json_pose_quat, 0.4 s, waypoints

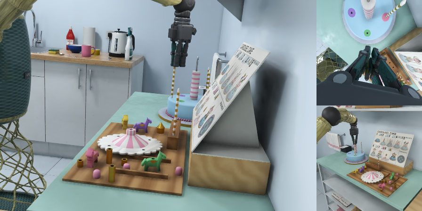R 869 -109 1090, 0 0 -100, 51 -86 0, 7. Base. Camera 852 -1409 1244, -4 97 -25, 100 6 8
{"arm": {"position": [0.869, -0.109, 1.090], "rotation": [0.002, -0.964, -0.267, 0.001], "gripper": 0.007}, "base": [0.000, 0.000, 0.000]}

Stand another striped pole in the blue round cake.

{"arm": {"position": [0.883, -0.017, 1.100], "rotation": [-0.001, -0.979, -0.203, -0.002], "gripper": 0.000}}
